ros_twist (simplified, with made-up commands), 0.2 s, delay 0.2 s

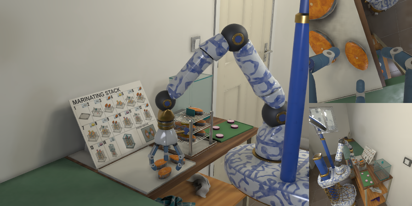R 343 314 60, 0 -1 -100, -65 76 0, 82, tips 0 -50 147, 43 25 146, -42 24 146. Base. Camera -463 1278 704, 63 -71 -30, -75 -66 -1

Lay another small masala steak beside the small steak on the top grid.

twist: {linear: {x: -0.003, y: -0.014, z: -0.086}, angular: {x: 0.00, y: 0.00, z: -0.04}}
gripper: {position: 0.082}
thumb: {thumb_x: 0.000, thumb_y: 0.000, thumb_z: 0.000}
index: {index_x: 0.000, index_y: 0.000, index_z: 0.000}
middle: {middle_x: 0.000, middle_y: 0.000, middle_z: 0.000}
cmd_vel: {linear: {x: 0.000, y: 0.000}, angular: {z: 0.00}}
